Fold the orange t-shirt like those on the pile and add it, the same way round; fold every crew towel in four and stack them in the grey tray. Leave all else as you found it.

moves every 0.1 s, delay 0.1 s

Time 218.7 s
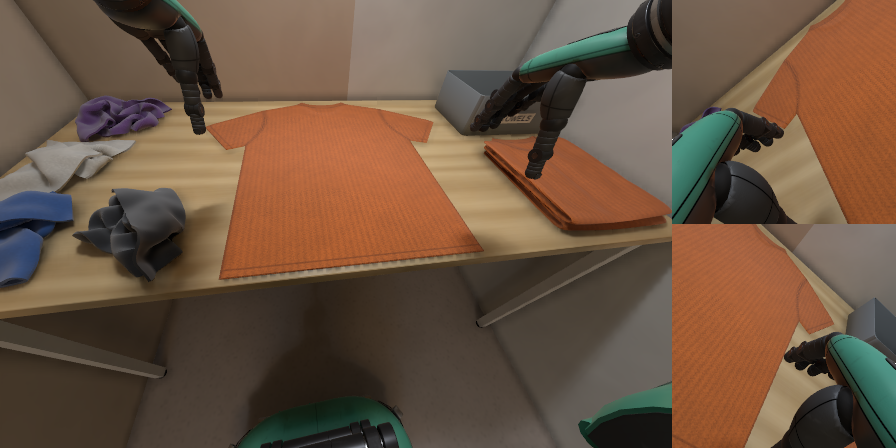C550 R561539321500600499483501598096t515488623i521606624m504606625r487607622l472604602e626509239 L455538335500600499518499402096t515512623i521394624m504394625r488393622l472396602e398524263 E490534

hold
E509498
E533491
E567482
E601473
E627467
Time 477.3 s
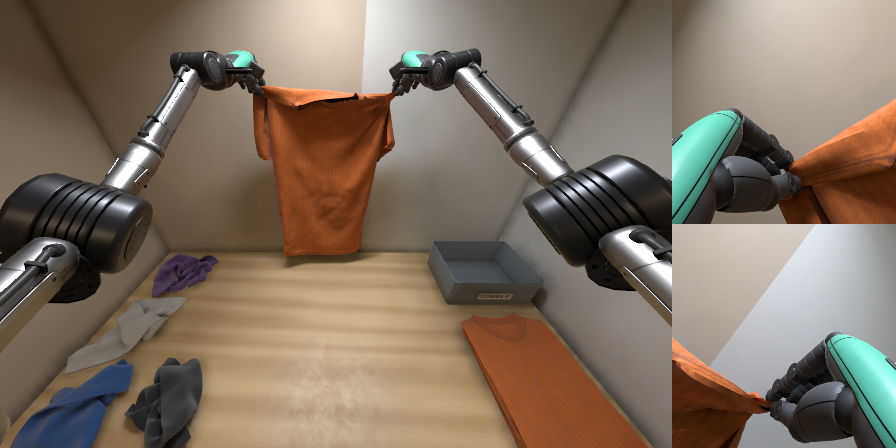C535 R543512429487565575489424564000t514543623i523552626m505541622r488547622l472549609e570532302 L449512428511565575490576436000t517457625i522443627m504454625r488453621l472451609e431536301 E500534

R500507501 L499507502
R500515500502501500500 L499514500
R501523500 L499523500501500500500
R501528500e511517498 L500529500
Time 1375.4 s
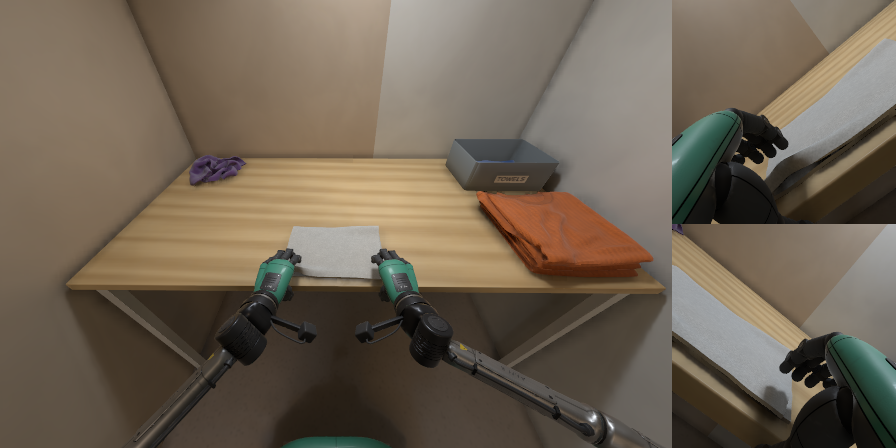C542 R528621334492583555489444582072t515503624i521590625m504590625r487591622l472593608e606587240 L474621333508583555488556418072t515497624i521410625m504410625r487410622l472407608e414601221 E500535

R500511503 L502512503
R501510503500502499500 L502510502500498500500
R502508502500502499500 L501507501e506502500
R501506500500502500500 L501505501500498500500e505501499
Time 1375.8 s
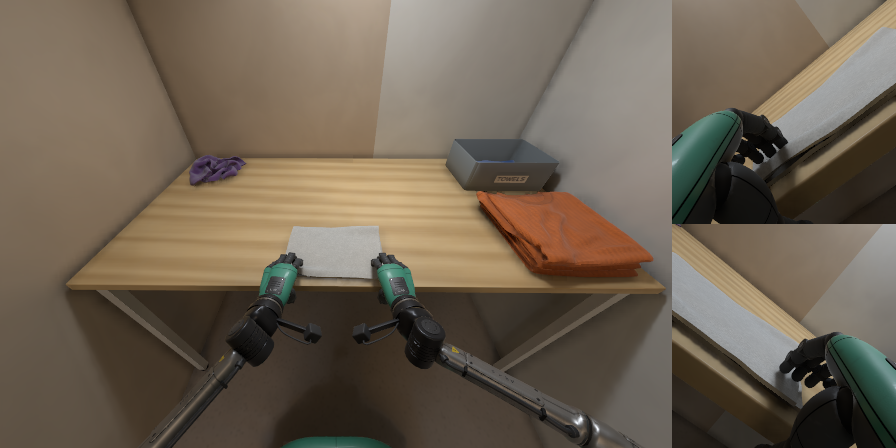C542 R528626335493583555490444582072t515503624i521590625m504590625r487591622l472593608e604590239 L475626334507583555490556417072t515497624i521410625m504410625r487410622l472407608e418603220 E500534

R501503499500502500500 L501504500500498500500e505501499
R501503500500502500500 L501503500500498500500e505502499
L501503500
hold
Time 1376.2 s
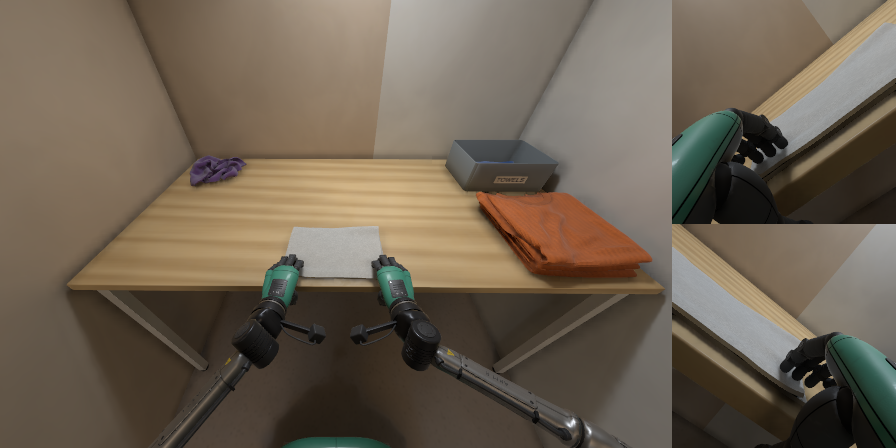C542 R529628335495583556492444582073t515503624i521591625m504592625r487591622l472593608e603591239 L475628335505583556492556418073t515497624i521409625m504409625r487409622l472407608e420604220 E500534

Ri499498500m500498501
Lm501501501
Rt500504500i499496500m500496500r500497500l500494501
R501501500500500500500t500509500i500490500m500492500r500492500l500488501 L500502499
R500501498501500500500t500513500i500486500m500488500r500488500l500486501 L500502498i500502500
R500501497503500500500t500512500i500487500m500488500r500488500l500488500 L501502495i500502501
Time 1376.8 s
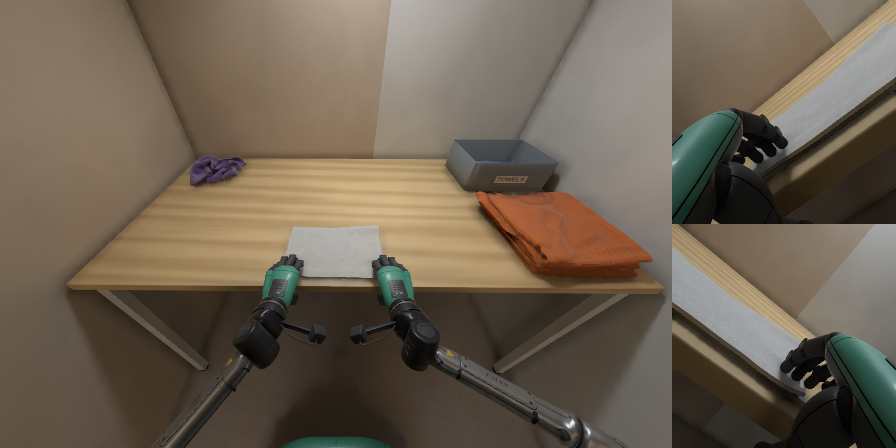C542 R529628335495582557493443582068t515507624i521590625m504590625r487587622l473586609e603591239 L476628335505582556493557418073t515497624i521409625m504409626r487409622l472407608e420604219 E500534

R499502495503500501500t500510500i500499500m500488500r500489500l500495500 L501502493m500502500
R499502495504500501500t500504499i500497500m500499499r501500500l500504500 L500502492i500503501m500503500
R499502495504500500500t501518497i500489500m500495499r500502500l500505500 L499502492i500504500m500504499
R500502496504500500500t503531492i499479498m500490498r500502500l500502500 L500502492
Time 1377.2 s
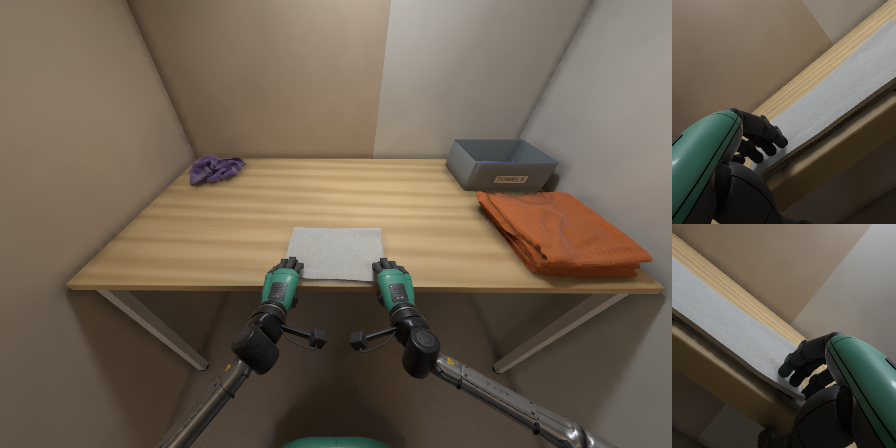C542 R528627334495579561493439579053t515516624i521585625m504583626r487575622l473577609e603592237 L476628333505583556493556418074t515497624i521408626m504408626r487409622l472407608e420604217 E500534

R500501495504500500500t502523495i500483498m500491499r500499500l500498500 L500502492i500504500m500504499
R500501496504500501500t501515497i500487498m500492499r500496500l500496500e501499497 L500502493i500504500m500504500
R500502498504500501500t500507499i500491499m500495500r500494500l500494500 L499502493
R500502498505500500500t500499501i500495500r500494500l500494500 L499502493
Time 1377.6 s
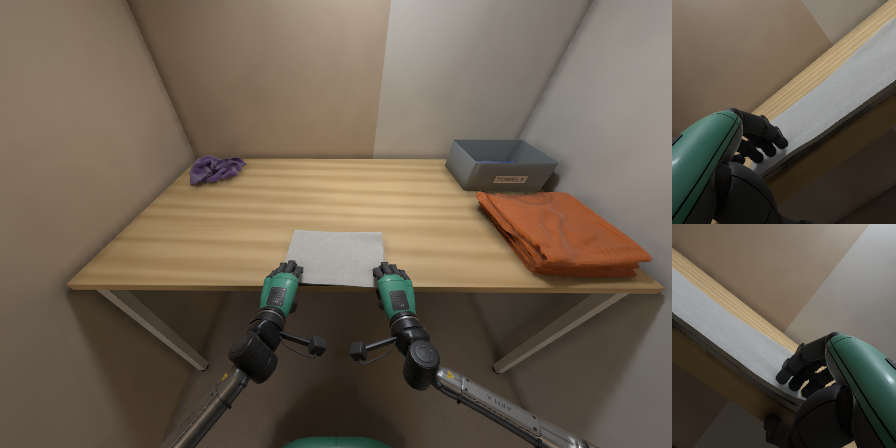C542 R528627332494575566494434575030t516531622i521575625m504577624r488576622l473578609e603592235 L476628330505582556493557418072t515497624i521409625m504409625r487409622l472407608e420603215 E500534

R500502497505500500500t500498501r500496500 L500502493
R500502496505500500500t500499501i500495500r500497500l500497500 L500502492
R500502496506500500500m500497500 L500502492
R500502495506500500500t500502500i500494499m500497500r500498500 L500502492m500504500
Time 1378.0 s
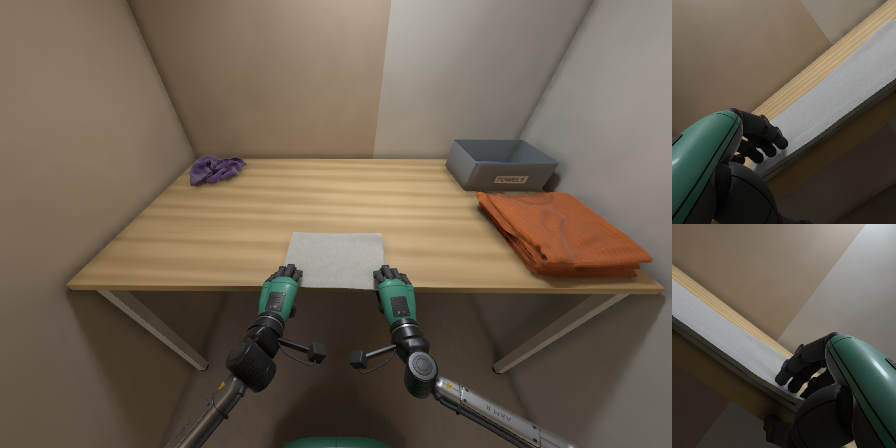C542 R528627330494570572494428569030t516529623i521574625m504575625r488570622l472572609e603592233 L476628327505583556493556418072t515497624i521410625m504409625r487409622l472407608e419603212 E500535

R499501495505500501500t499493501i500497500m500496500r500503500l500503500 L500502493
R499501496m500496500r500503500 L500502495i500504500
Rm500496500
R500501499i500497500 L499503498
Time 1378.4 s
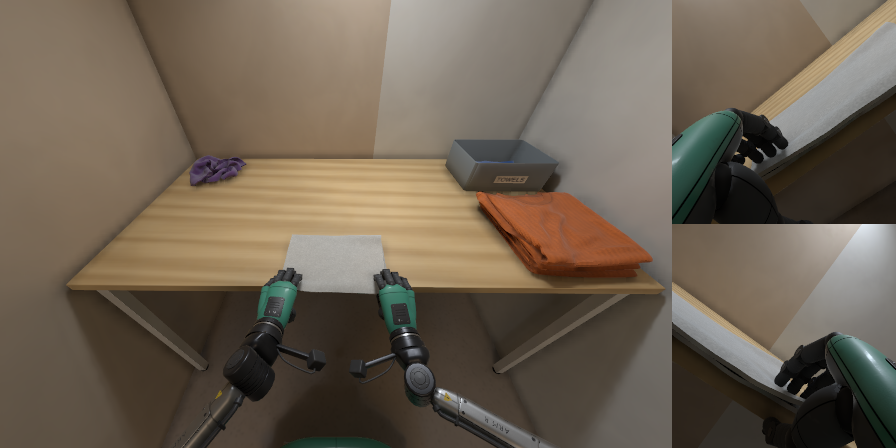C542 R528627329494565576495424564031t515527624i521573625m504573625r488570622l472572609e602593231 L476627324505583556493556418072t515497624i521410625m504410625r487409622l472407608e419602209 E500535

Rm500496500
Ri500496499 Li500503501
hold
Rt500503500i500494499m500494499r500497500l500497500 L500502500t500497500i500506500m500505500r500503500l500506501
R500501499t500505500m500493499r500495500l500495500 L500501499t500492500i500510500m500509500r500508500l500511501
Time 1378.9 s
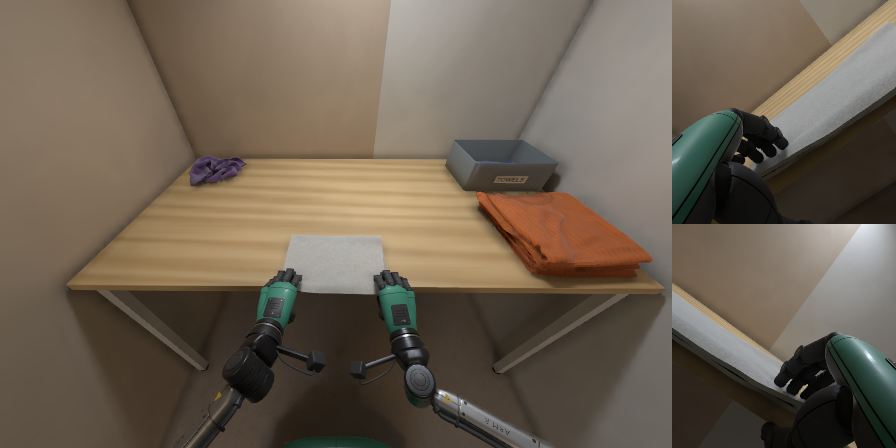C542 R528627329494564576495423564034t515522624i521572625m504572626r488572622l472574609e602593231 L476627324505582556493557418072t515497624i521410626m504410625r487409622l472408608e419602209 E500534

R501500499i500495500m500496499r500495500 L500499499t500488500i500511500m500512500r500512500l500514501
R501500499t500505500i500495500m500499499r500495500l500495500 L500495497t500489500i500512500m500512500r500512500l500510500
R500499498t500504500i500494500r500495500l500495500 L500491497t500490500i500512500m500512500r500506500l500505500
R500498498t500504500i500493499r500495500l500495500 L500486497t500496500i500502500m500501500r500503500l500499500
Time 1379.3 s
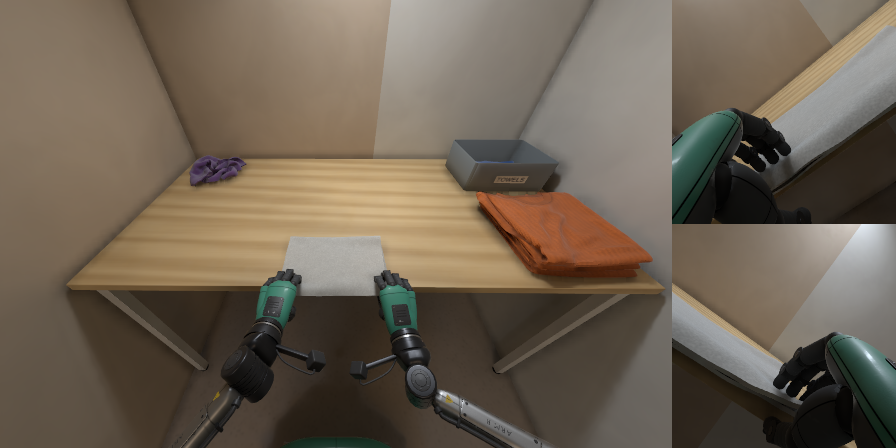C542 R528626328494564576495423564027t515528624i521570626m504571626r488565622l472568609e602593231 L476626323505583556493556418049t515485624i521420626m504420625r487422622l472423609e419602209 E500534

R500497498t500504500i500492499r500495500l500495500 L500480499499501501500t501481497i500509499m500505499r500504500l500501500e489497508
R500497498t500504500i500492499r500494500l500495500 L500473503498505501500t500499500i500503500m500503500e480494519
R500496498t500504500r500494500l500495500 L499469508497509501500t500492498i500507499m500505499r500506500l500506500e471491529
R500496498t500504500i499494500r500494500l500494500 L499467514496512500500t499507501i500499500m500501500r500501500l500501500
